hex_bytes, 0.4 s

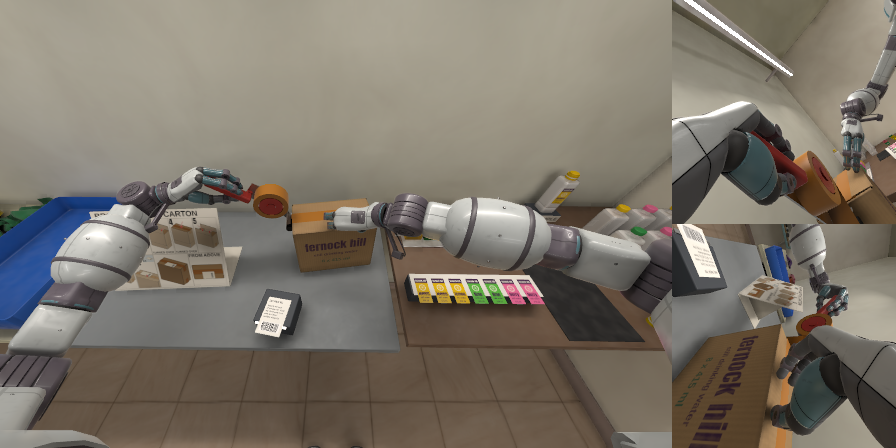R 27 522 518, -12 72 68, -99 -15 -2, 40, tips 20 28 153, 34 88 154, 9 88 154. L -306 417 540, 84 48 27, -48 87 -4, 16, tips 22 -37 153, 34 -73 154, 9 -74 155. Base. Head 0 46. Camera 1534, 0 72 70, 100 0 0

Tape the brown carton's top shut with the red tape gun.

800800800800800800A878008008008008008008008008007FF7F9818800800800FEB80580B80E800800800800800800800800800800800
